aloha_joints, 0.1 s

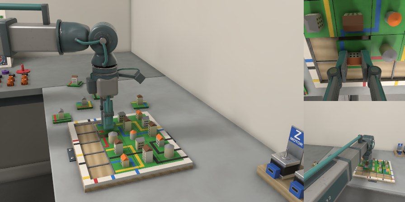R joints 14 90 87 87 0 -89 -14, 666 -148 51, 0 0 -100, 1 -100 0, 20. Torso joints 594. Base. Camera 522 -851 404, 34 86 -38, 93 -35 2
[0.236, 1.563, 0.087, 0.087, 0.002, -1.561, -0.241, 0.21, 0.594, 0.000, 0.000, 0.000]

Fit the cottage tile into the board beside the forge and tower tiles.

[0.236, 1.552, 0.087, 0.087, 0.002, -1.550, -0.241, 0.00, 0.594, 0.000, 0.000, 0.000]
